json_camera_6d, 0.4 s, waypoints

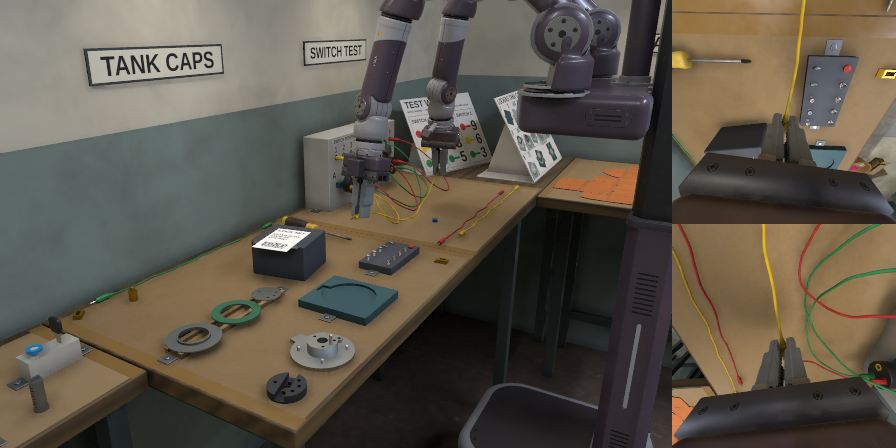R 292 -153 1563, 7 88 48, -92 -13 36, 10. L 54 -27 1210, -10 98 19, 75 20 -63, 9. Base. Camera 468, -2 -95 -32
{"right": {"position": [0.292, -0.153, 1.563], "rotation": [-0.381, 0.466, -0.799, -0.922, -0.130, 0.364], "gripper": 0.010}, "left": {"position": [0.054, -0.027, 1.210], "rotation": [0.657, -0.080, 0.750, 0.747, 0.205, -0.632], "gripper": 0.009}, "base": [0.000, 0.000, 0.000]}

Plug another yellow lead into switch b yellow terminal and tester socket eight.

{"right": {"position": [0.266, -0.213, 1.597], "rotation": [0.028, 0.485, -0.874, -1.000, 0.016, -0.023], "gripper": 0.000}, "left": {"position": [0.087, -0.110, 1.323], "rotation": [0.903, 0.021, 0.429, 0.406, 0.286, -0.868], "gripper": 0.000}, "base": [0.000, 0.000, 0.000]}
